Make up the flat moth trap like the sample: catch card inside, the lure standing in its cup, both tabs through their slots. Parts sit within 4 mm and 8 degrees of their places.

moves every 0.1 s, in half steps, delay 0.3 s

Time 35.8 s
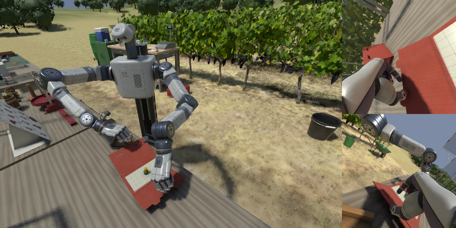C532 R435633403548587487584450477018t515523625i515569625m507544574r490540566l479539560e333561450 L487637340535592484549497587011t515473624i516438625m506457574r490460566l478461560e514604442

R504502509 L504506474492520516500t501492498i501507498m500500498r500500498l500500498
R511504512 L502524478495510508500t499503501i499494501m500500501r500500501l500500501
R514504509 L500530486i499495502m500500501
L500520493
R502500501
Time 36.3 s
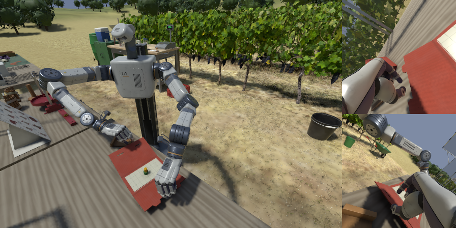C532 R435633404548587486583450477016t515525624i515569625m507544574r490540566l479539560e332562451 L488637333514595471567512573002t516466623i516442624m506456573r490460565l479461559e514604442

hold
hold
R501502498500498500500 L501498506
R503504495500496500500 L503496511499498497500
R504504493 L500496512
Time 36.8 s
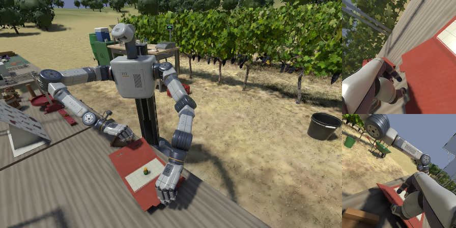C532 R436633405548587487583450477016t515525624i515569625m507544574r490540566l479539560e332563451 L487641331513594470568514572008t515469624i515437626m506456574r490460566l479461560e511604441

R507502493 L497500508
R507502493t500499500 L495502508
R504502493502500501500 L492504509
R507498493502500504500 L492500509
R511488490502498508500 L491494511
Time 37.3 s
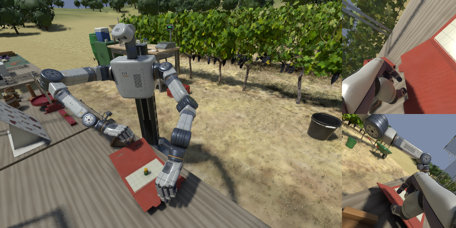C532 R437634404548587487584450479017t515525624i515569625m507544574r490540566l479539560e334562450 L487640333514594469567513573008t515469624i515437626m506456574r490460566l479461560e514606443

R520476484504498517500 L490482512t503501501
R523464479506500525500 L489474514t505501501
R527460477505500529500t497505499 L486468515t507502501
R526460474505500529500t496506499e612408514 L484466518503500502500t508502501
R527462472504500524500t496507499e595436515 L483466520512500510500t508502501
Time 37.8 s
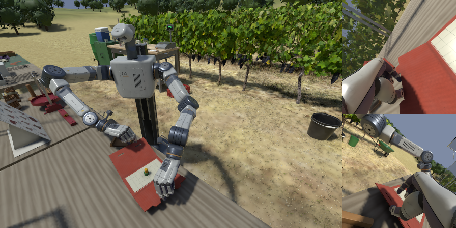C532 R439632402543590490587455478021t517521625i515569625m507544574r490540566l479539560e341555448 L486638335515594469567513573007t510469624i515437626m506456574r490460566l479461560e516607444

R525464471504500517500t496508499e571462511 L479466522522500518500t509502501
R523470472t495508499e537488505 L474470526528500523500
R519474474499500497500e507506497 L471476531532500525500t509503501
R517478477496500488500t496506499e477524488 L467482534531500526500t509503500
R515480476495500482500e458538483 L465490537531500526500
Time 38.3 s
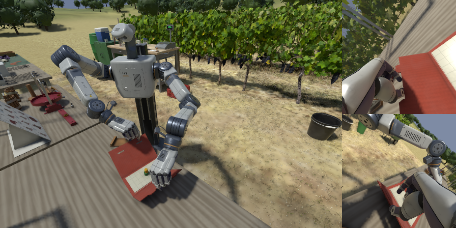C532 R444622396523597495594476476020t517522625i515569625m507544574r490540566l479539560e365534451 L482629340509597476567512574007t512468624i515437626m506456574r490460566l479461560e517604444

R514484478496500481500 L467500538532500527500
R513486480496500481500 L470504536532500525500t502501500
R513488480494500480500e463550484 L474508531532500525500t500501500
R515488476494500480500t499502500e460562482 L478510524529500525500t499501501
R516488475494500475500t500501500e462572481 L484510518526498523500t498501501
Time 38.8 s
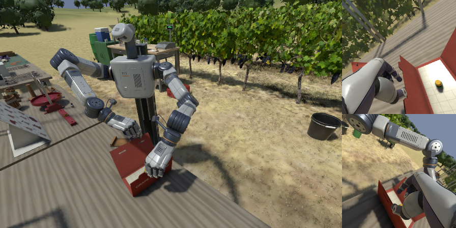C532 R449615391531595492592468477015t514526624i515569625m507544574r490540566l479539560e361539449 L473625350487599502565507576009t520471624i515437626m506456574r490460566l479461560e514601441

R518490471494500472500e471576482 L486510515523500519500
R520500468492500471500t501499500 L490512512519500514500t499500500
R521510466492500471500 L493510507514500511500t499500500
R520518468492500471500t501498500 L496508507511500509500
R515522472494500475500t501498500 L497508505509500508500t499500500
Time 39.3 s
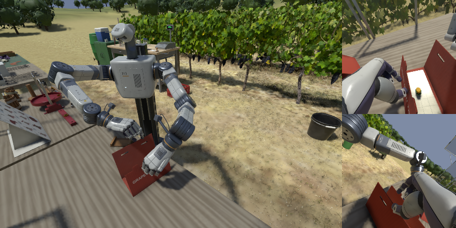C532 R453612385549586488584449479014t513527624i515569625m507544574r490540566l479539560e353554445 L467627357467591526564501577009t517471625i515437626m506456574r490460566l479461560e510601440

R509516482496502483500
Rt500498500 L499502502
hold
Lt500500499
hold
